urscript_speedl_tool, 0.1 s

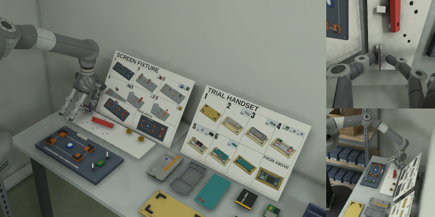R -276 917 1271, -4 100 -5, -56 -7 -83, 21, tips 0 -24 176, 30 124 157, 0 21 178, -30 124 158. Base. Camera 964, 5 58 82, 100 -8 0

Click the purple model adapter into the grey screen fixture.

speedl(in_tool([0.000, 0.000, 0.000, 0.00, 0.00, 0.00]), a=5)
rq_move(221)
set_thumb([0.000, 0.000, 0.000])
set_index([0.000, 0.000, 0.000])
set_middle([0.000, -0.019, -0.001])
set_ring([0.000, 0.000, 0.000])
set_base([0.000, 0.000, 0.00])
